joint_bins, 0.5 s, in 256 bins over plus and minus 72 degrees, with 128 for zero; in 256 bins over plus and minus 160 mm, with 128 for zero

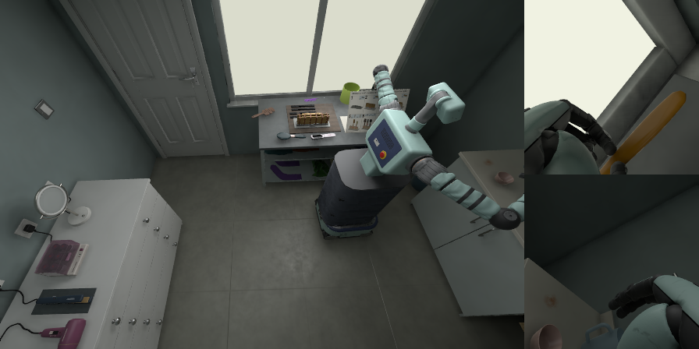R joints 70 82 -36 99 -91 60 134, 589 -257 1065, 38 12 -92, 49 82 30, 72, tips 13 -3 105, 17 81 105, 4 82 105. L joints 55 111 -100 76 -109 32 -103, 296 785 809, -1 0 -100, -16 -99 0, 4, tips 15 -27 90, 16 -49 91, 6 -38 53. Torso joints 179. Base. Camera -744 -777 1996, 2 57 -82, 100 -8 -4

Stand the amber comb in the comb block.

128 128 128 128 128 128 128 229 128 128 128 128 128 128 128 128 128 129 130 129 129 129 130 125 1 128 128 128 128 128 128 128 128 128 128 128 128 128
